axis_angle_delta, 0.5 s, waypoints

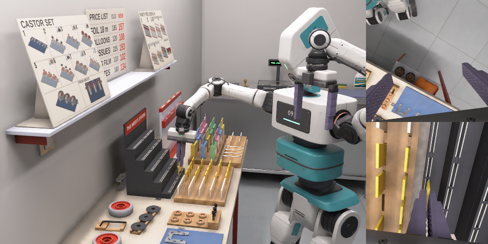R 470 -389 81, 4 -9 -100, 77 -63 9, 4. L 330 300 444, 0 0 -100, 0 100 0, 128. Base. Camera 1277 1258 807, -43 -86 -27, -89 45 -1

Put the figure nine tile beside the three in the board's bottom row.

right position: -0.1 0.2 -0.9; rotation: -0.78 0.63 -0.05 0.4; gripper: 0.0
left position: 0.0 0.0 0.0
base: 0.0 0.0 0.0
